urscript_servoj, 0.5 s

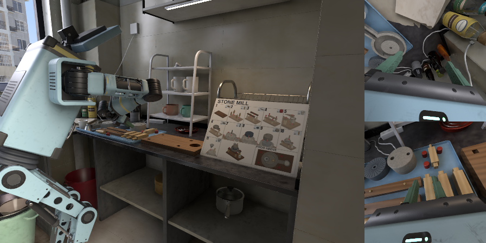R joints 115 13 -117 130 -161 97 119, 441 -19 75, 80 11 -59, 13 -99 -1, 34. L joints 130 89 -79 110 82 -92 -20, 462 529 280, 39 14 -91, 57 74 36, 110. Torso joints 373. Base. Camera -278 -1169 363, 71 68 -19, 70 -72 1
servoj([2.0093, 0.2350, -2.0407, 2.2631, -2.8013, 1.6861, 2.0702]) # right
rq_move(177) # right
servoj([2.2770, 1.5488, -1.3729, 1.9216, 1.4290, -1.6050, -0.3522]) # left
rq_move(0) # left
set_torso([0.373])
set_base([0.000, 0.000, 0.0000])

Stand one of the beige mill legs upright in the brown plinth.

servoj([1.9832, 0.2342, -2.0800, 2.2467, -2.8483, 1.6700, 2.0846]) # right
